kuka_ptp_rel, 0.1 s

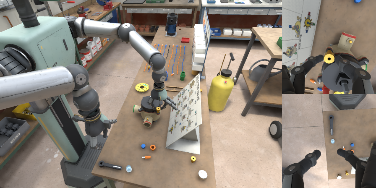R joints 123 56 -123 121 -76 12 60, 453 -300 291, 1 1 -100, -1 100 1, 36, tips 0 -28 145, 23 99 133, 0 26 147, -23 101 131. L joints 88 6 -106 55 -75 7 152, 635 56 159, 1 -1 -100, -98 -20 0, 24, tips 0 22 145, 23 -102 129, 0 -20 147, -23 -100 132. Torso joints 820. Base. Camera 722 -619 857, -21 73 -65, 97 23 -5

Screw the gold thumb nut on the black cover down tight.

R: GRIP(36.1)
L: PTP_REL {A1 -0.03, A2 0.17, A3 0.12, A4 0.15, A5 0.08, A6 0.01, A7 0.11}
L: GRIP(6.4)
L: SET_thumb({thumb_x 0.0, thumb_y -7.2, thumb_z -2.5})
L: SET_index({index_x 0.0, index_y 2.5, index_z 2.0})
L: SET_middle({middle_x 0.0, middle_y 10.4, middle_z -4.0})
L: SET_ring({ring_x 0.0, ring_y 1.9, ring_z 1.8})
